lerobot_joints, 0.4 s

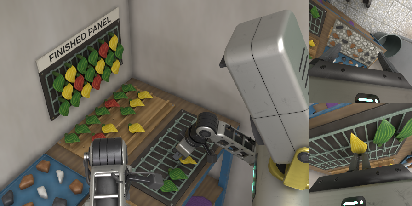R joints -16 13 8 140 7 -101 24, 322 -300 42, 40 -14 -91, 37 93 2, 9. L joints 109 37 -85 108 109 -101 73, 385 123 300, 0 0 -100, 0 100 0, 110. Torso joints 472. Base. Camera 197 544 1042, 18 -72 -67, -97 -23 -1
{"right_j1.pos": -15.6, "right_j2.pos": 13.0, "right_j3.pos": 7.6, "right_j4.pos": 139.9, "right_j5.pos": 7.0, "right_j6.pos": -101.3, "right_j7.pos": 24.2, "right_grip.pos": 9, "left_j1.pos": 108.6, "left_j2.pos": 37.4, "left_j3.pos": -85.0, "left_j4.pos": 108.0, "left_j5.pos": 109.4, "left_j6.pos": -100.6, "left_j7.pos": 73.2, "left_grip.pos": 100, "t1.pos": 472.2, "forward.pos": 0.0, "left.pos": 0.0, "turn_left.pos": 0.0}

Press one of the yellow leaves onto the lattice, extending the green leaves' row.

{"right_j1.pos": -16.1, "right_j2.pos": 12.8, "right_j3.pos": 7.4, "right_j4.pos": 139.6, "right_j5.pos": 6.8, "right_j6.pos": -100.5, "right_j7.pos": 24.2, "right_grip.pos": 7, "left_j1.pos": 108.6, "left_j2.pos": 37.4, "left_j3.pos": -85.0, "left_j4.pos": 108.0, "left_j5.pos": 109.4, "left_j6.pos": -100.6, "left_j7.pos": 73.2, "left_grip.pos": 100, "t1.pos": 472.2, "forward.pos": 0.1, "left.pos": 0.0, "turn_left.pos": 0.0}
